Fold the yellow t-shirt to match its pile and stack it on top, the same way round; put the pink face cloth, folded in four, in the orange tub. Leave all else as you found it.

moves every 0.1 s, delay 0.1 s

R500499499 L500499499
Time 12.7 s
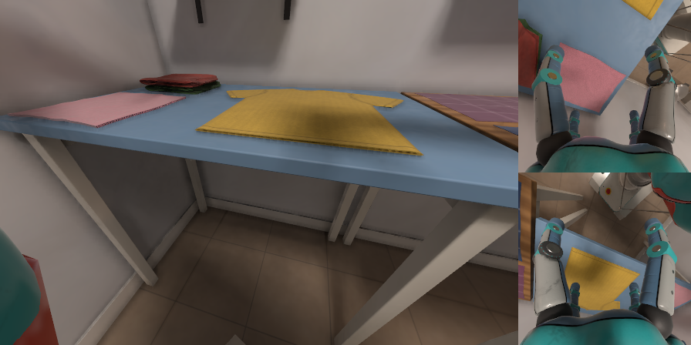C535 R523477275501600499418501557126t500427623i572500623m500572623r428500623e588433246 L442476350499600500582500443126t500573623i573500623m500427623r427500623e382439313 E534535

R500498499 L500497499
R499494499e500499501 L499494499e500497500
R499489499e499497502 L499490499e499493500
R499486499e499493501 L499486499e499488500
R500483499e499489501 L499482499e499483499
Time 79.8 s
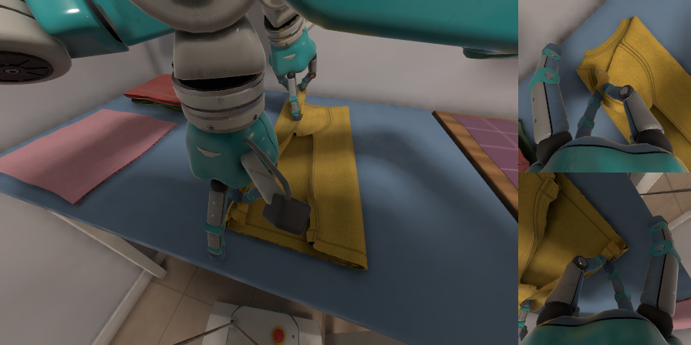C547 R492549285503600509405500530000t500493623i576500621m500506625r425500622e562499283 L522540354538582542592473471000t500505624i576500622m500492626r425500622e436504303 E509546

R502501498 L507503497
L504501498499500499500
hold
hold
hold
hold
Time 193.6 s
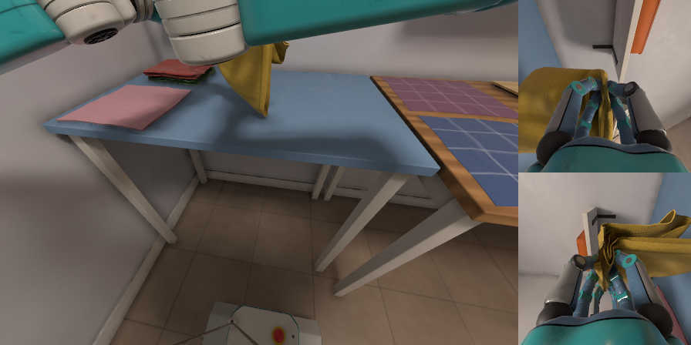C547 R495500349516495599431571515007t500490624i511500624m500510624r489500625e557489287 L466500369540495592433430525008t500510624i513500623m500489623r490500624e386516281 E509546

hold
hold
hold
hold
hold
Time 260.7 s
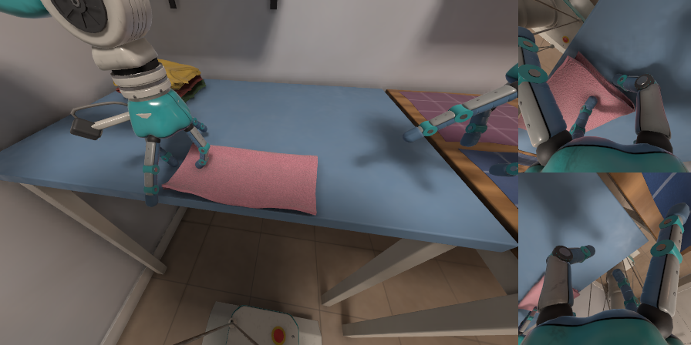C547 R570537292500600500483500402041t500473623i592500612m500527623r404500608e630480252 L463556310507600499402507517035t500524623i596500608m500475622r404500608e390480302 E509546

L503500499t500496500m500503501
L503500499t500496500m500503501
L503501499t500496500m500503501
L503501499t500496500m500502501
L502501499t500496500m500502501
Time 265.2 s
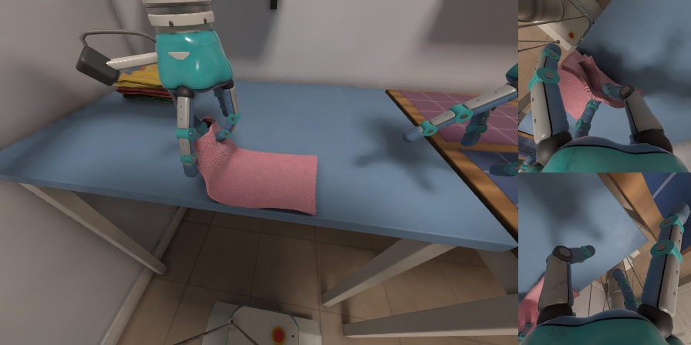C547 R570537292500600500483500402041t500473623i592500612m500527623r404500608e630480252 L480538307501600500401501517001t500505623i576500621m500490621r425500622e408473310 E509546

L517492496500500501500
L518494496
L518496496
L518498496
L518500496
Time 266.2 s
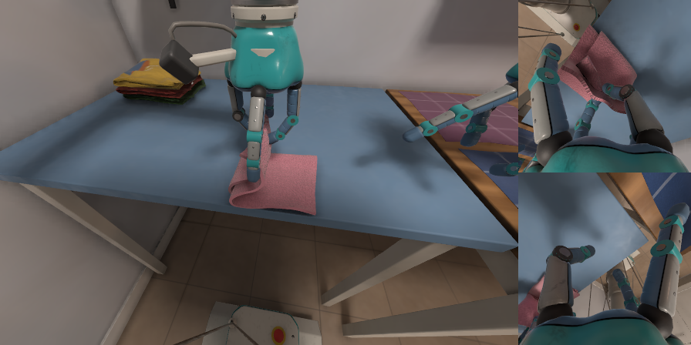C547 R570537292500600500483500402041t500473623i592500612m500527623r404500608e630480252 L500539304500600500401500517001t500505623i576500621m500490621r425500622e429475312 E509546

L516508496
L515510496
L515511497
L514511498
L514511497
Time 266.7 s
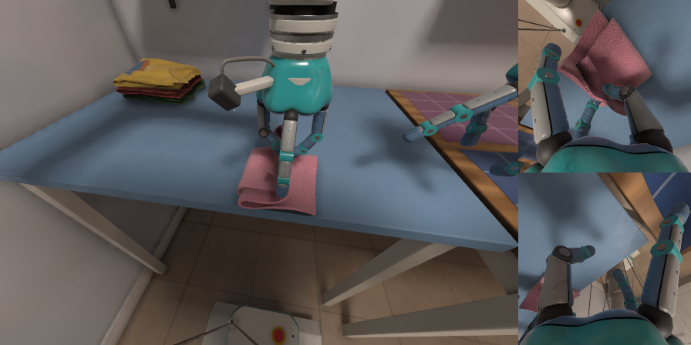C547 R570537292500600500483500402041t500473623i592500612m500527623r404500608e630480252 L508544302500600500401500517001t500505623i576500621m500490621r425500622e436478311 E509546

L512511497
L510509497
L508507498
L506505498e506499499
Le504498500
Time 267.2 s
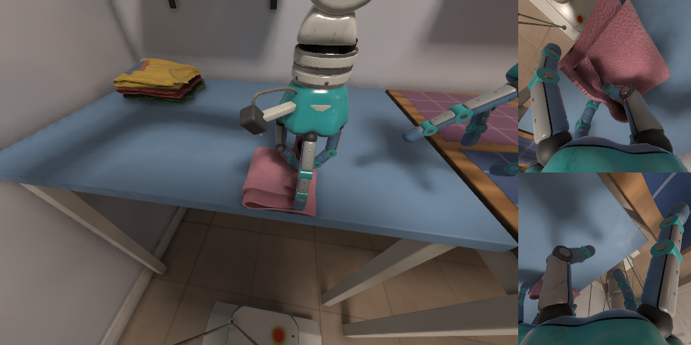C547 R570537292500600500483500402041t500473623i592500612m500527623r404500608e630480252 L514550301500600500401500517001t500505623i576500621m500490621r425500622e443482309 E509546

hold
hold
hold
L501499499
L502500499
L503501499
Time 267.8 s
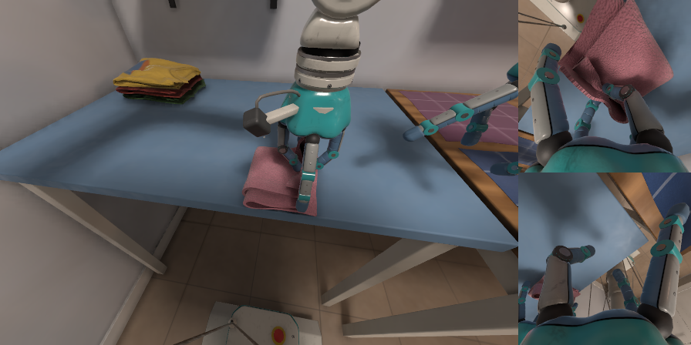C547 R570536292500600500483500402041t500473623i592500612m500527623r404500608e630480252 L514550301500600500401500517001t500505623i576500621m500490621r425500622e443482309 E509546

L503501499500500501500
L503501499
L503500499
L502500499
hold
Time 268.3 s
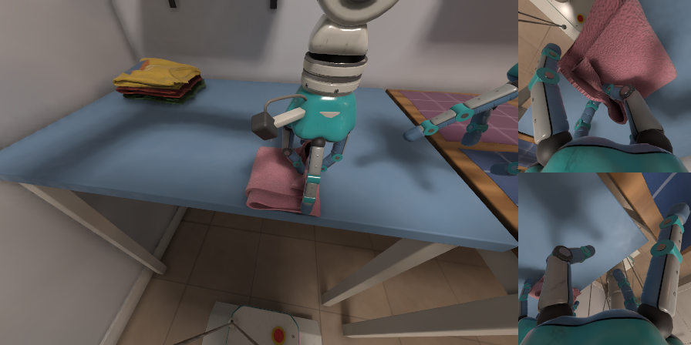C547 R570536292500600500483500402041t500473623i592500612m500527623r404500608e630480252 L516551301499600500401499517001t500505623i576500621m500490621r425500622e446482309 E509546

hold
hold
L502499499t500481485i501500500m500525482r498500499
L504499498t500496494i509500496m500510493r490500495
L505498498t500515499i515500491m500491501r488500494
L505498499t500519500i512500492m500483502r485500491
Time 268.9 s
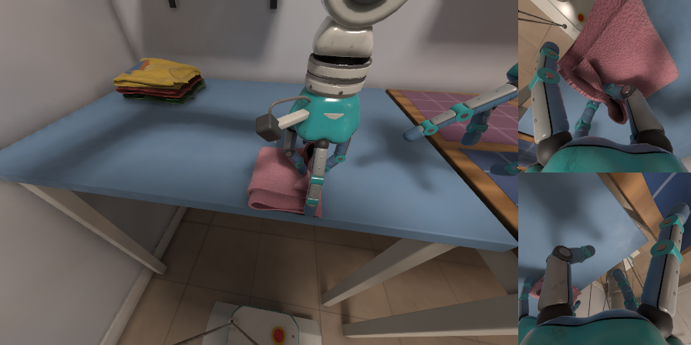C547 R570536292500600500483500402041t500473623i592500612m500527623r404500608e630480252 L517551301499600500401499517005t500509622i583500618m500491620r417500619e447482308 E509546

L505499499t500521501i511500492m500480504r490500493
L505499498t500513501i509500493m500486502r494500495
L506499498t500504501i506500496m500494501r496500497
L505498499i504500497m500499500
L505498499t500499500m500502500r494500495
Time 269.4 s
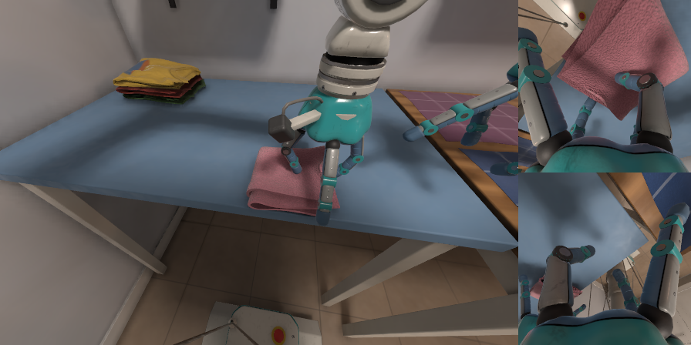C547 R570536292500600500483500402041t500473623i592500612m500527623r404500608e630480252 L520551300499600500401499517041t500527623i596500609m500473623r408500613e450483307 E509546

L505499498t500495498i499500500m500508498r496500497
L505499498t500493498i496500503m500510497r501500500
L505499498t500496499i495500504m500507498r504500503
L505499499t500503501i502500498m500495501r498500498
L505499499
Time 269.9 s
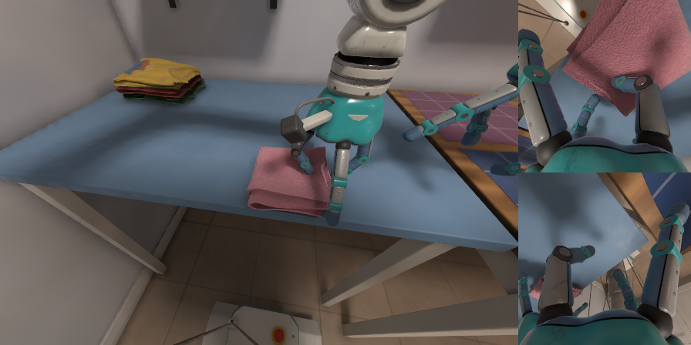C547 R570536292500600500483500402041t500473623i592500612m500527623r404500608e630480252 L523551300499600500401499517029t500522622i593500611m500480621r408500612e453483306 E509546

L505499498
L505499498m500497501
Li501500500
L501498499
hold
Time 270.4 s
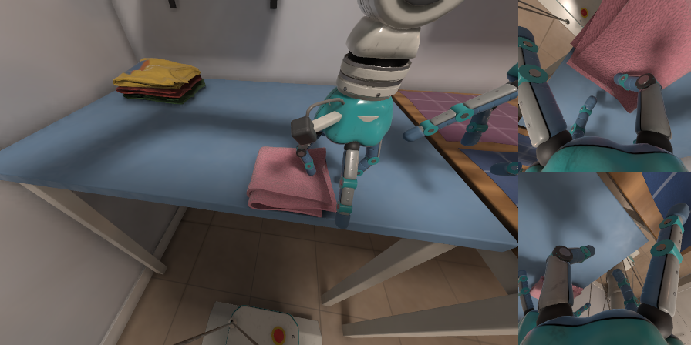C547 R570536292500600500483500402041t500473623i592500612m500527623r404500608e630480252 L525551299499600500401499517040t500526623i597500608m500474623r404500609e454483305 E509546

hold
hold
L499493499t500496500m500504500
L499487499t500495500m500505500
L498485500500503500500
L496487500500506500500t500495500m500505500
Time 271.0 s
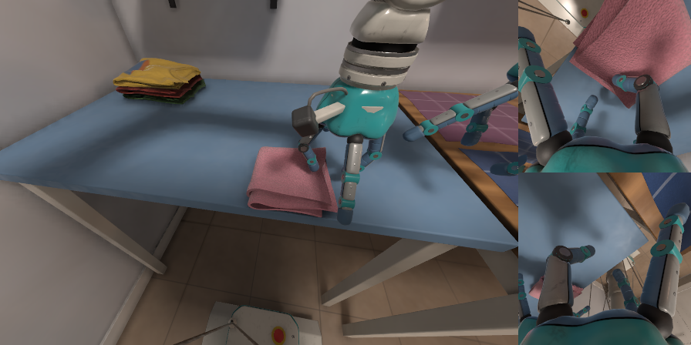C547 R570536292500600500483500402041t500473623i592500612m500527623r404500608e630480252 L525548299499600500402499518033t500523623i596500608m500477623r404500609e454482306 E509546

L491491500500508500500t500495500m500505500
L487494500500509500500t500495500m500505500
L484495500500509500500t500495500m500505500
L484497500500509500500t500495500m500505500
L485499501500509500500t500495500m500505500
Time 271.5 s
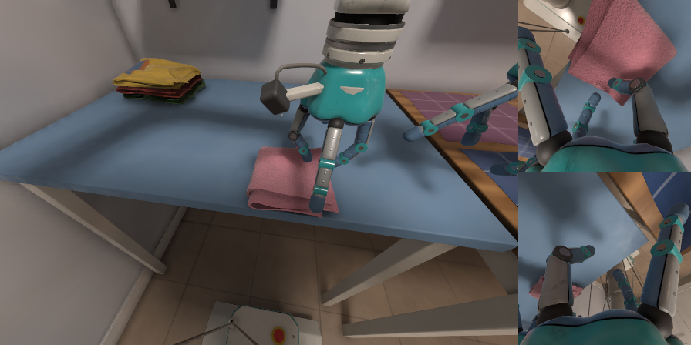C547 R570536292500600500483500402041t500473623i592500612m500527623r404500608e630480252 L518544300500600500406500535018t500515623i596500608m500484623r404500609e447479309 E509546

L487500501500509500500t500495500m500505500
L488501500500509500500t500495500m500505500
L489503500500509500500t500495500m500506500
L489506500500509500500t500495500m500506500
L490507500500509500500t500495500m500506500
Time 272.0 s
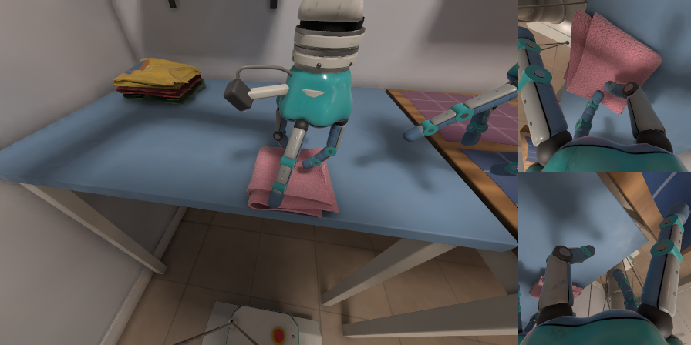C547 R570536292500600500483500402041t500473623i592500612m500527623r404500608e630480252 L511546301500600500414500550004t500508623i596500608m500491624r404500609e441479310 E509546

L492506500500507500500t500495500m500506500
L494504500500505500500t500497498m500506497
L497501499t500489493i498500502m500517489r503500503
L499499499t500486491i495500504m500521486r505500504
Lt500493497i495500504m500510495
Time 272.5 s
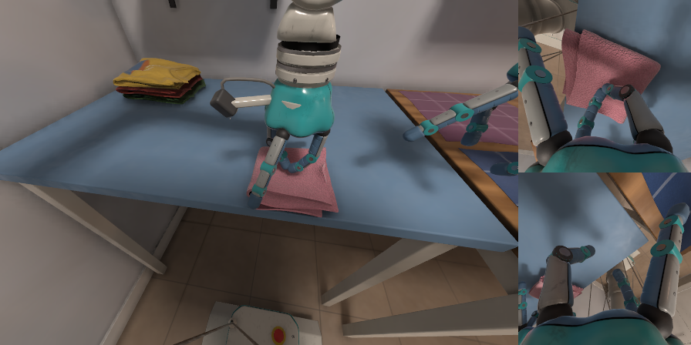C547 R570536292500600500483500402041t500473623i592500612m500527623r404500608e630480252 L509549301500600500418500557000t500504623i596500609m500495623r405500609e438480310 E509546

Lt500497499i495500504m500505498r505500504
Li495500504m500505497r505500504
L500500499t500497498i495500504r505500504
hold
L500500499t500497498i499500500r501500501
L500501500i501500499m500505497r499500499
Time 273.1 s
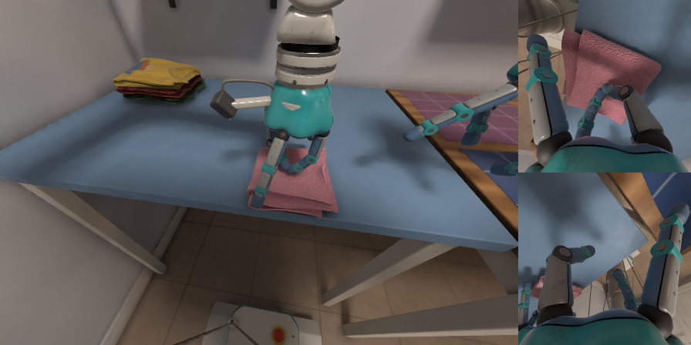C547 R570536292500600500483500402041t500473623i592500612m500527623r404500608e630480252 L509549301500600500418500557000t500504623i587500616m500495623r413500616e438481310 E509546

Li501500499
L500500499t500497498i499500500r497500498
L500500499t500498498
L500501499i499500501
L500501499
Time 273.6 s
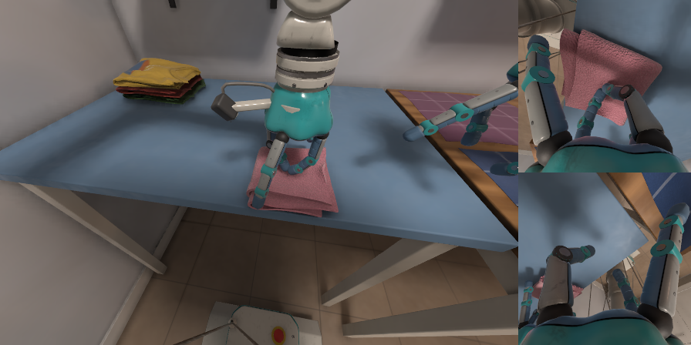C547 R570536292500600500483500402041t500473623i592500612m500527623r404500608e630480252 L509550301500600500418500557000t500505623i586500616m500495623r412500615e438481310 E509546

L500501499
hold
L500500499m500504498
L500501499i500500499
hold
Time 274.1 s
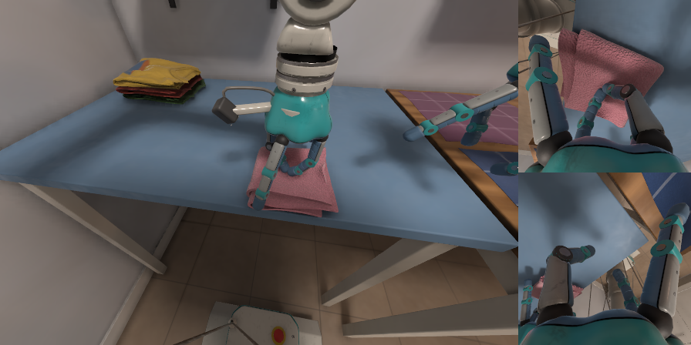C547 R570536292500600500483500402041t500473623i592500612m500527623r404500608e630480252 L509551301500600500418500557000t500505622i587500616m500495623r410500614e439482310 E509546

L499501499t500493496m500510494
Lt500484490i500500501m500522484
Lt500477483i498500502m500531472r501500501
Li495500503m500531472r503500502
Li496500503r504500503
